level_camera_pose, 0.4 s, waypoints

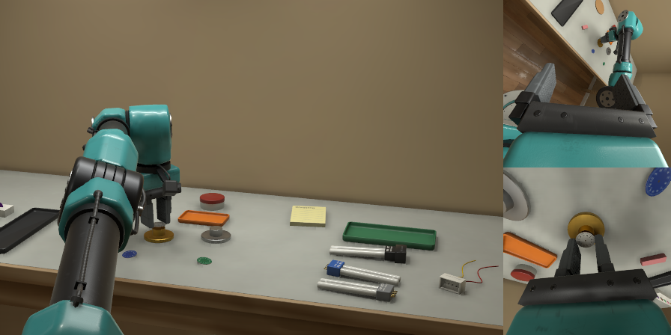R -186 542 1484, 2 100 3, -81 3 -58, 26. L -494 250 1101, 27 58 77, 81 -57 14, 94. Camera 581, 0 28 96, 100 -1 0
R454635621502600503419503442026 L377563525527558577581443514094

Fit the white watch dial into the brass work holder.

R454636621502600502419503442021
